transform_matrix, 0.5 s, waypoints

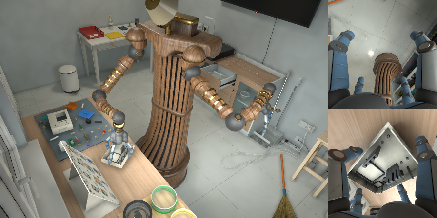R 585 24 45, 13 5 -99, -26 97 1, 144, tips 0 -84 179, 121 0 175, 1 80 179, -121 0 175. L -153 714 211, 0 -1 -100, 66 75 0, 195, tips 0 110 179, 110 0 179, 0 -110 179, -110 0 179. Base. Camera 1322 837 1279, -66 -42 -62, -58 82 6
right matrix: -0.958 -0.258 0.128 0.585 -0.254 0.966 0.047 0.024 -0.136 0.012 -0.991 0.045; gripper: 0.144; thumb: 0.000 -0.084 0.179; index: 0.121 0.000 0.175; middle: 0.001 0.080 0.179; ring: -0.121 0.000 0.175
left matrix: -0.751 0.660 0.001 -0.153 0.660 0.751 -0.005 0.714 -0.005 -0.003 -1.000 0.211; gripper: 0.195; thumb: 0.000 0.110 0.179; index: 0.110 0.000 0.179; middle: 0.000 -0.110 0.179; ring: -0.110 0.000 0.179
base: 0.000 0.000 0.000

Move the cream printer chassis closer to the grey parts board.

right matrix: -0.938 -0.324 0.124 0.570 -0.321 0.946 0.046 -0.006 -0.132 0.004 -0.991 0.033; gripper: 0.129; thumb: 0.000 -0.069 0.179; index: 0.121 0.000 0.176; middle: -0.001 0.059 0.178; ring: -0.121 0.000 0.176
left matrix: -0.751 0.660 0.000 -0.153 0.660 0.751 -0.004 0.714 -0.003 -0.003 -1.000 0.211
